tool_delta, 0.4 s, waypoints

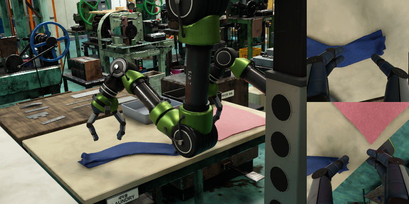R 159 487 1333, -2 100 -1, 98 2 -19, 41, tips 0 -30 145, 12 28 146, -12 28 147. L -192 490 1233, -3 100 0, -99 -3 -14, 62, tips 0 40 146, 12 -39 146, -12 -39 147. Base. Camera 581, -2 29 96, 100 7 0

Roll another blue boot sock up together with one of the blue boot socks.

R625641498502502547501t500499500i500500500m500501500 L501340501497499522501t500501500i500500500m500499500 B500500500
